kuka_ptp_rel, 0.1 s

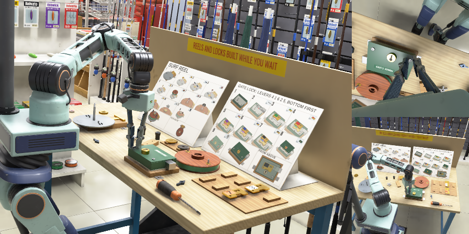R joints -42 72 -100 140 71 83 44, 285 -149 935, 0 0 -100, -61 79 0, 16. Torso joints 357. Base. Camera -475 -1557 1480, 53 81 -27, 85 -52 9

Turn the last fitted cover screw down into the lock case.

PTP_REL {A1 -0.52, A2 -1.20, A3 0.31, A4 0.28, A5 -0.43, A6 -1.28, A7 -11.63}
